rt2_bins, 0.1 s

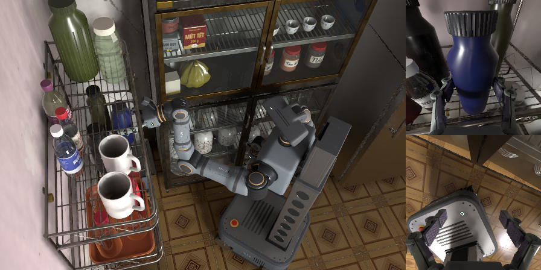R 214 -202 401, 0 0 -100, -42 -91 0, 106. L 588 392 1189, 76 58 -30, 61 -79 0, 69. Camera -85 992 2326, 28 -51 -81, -85 -52 4

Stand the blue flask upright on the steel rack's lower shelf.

0 128 128 128 128 128 128 0 128 128 128 128 128 128 29
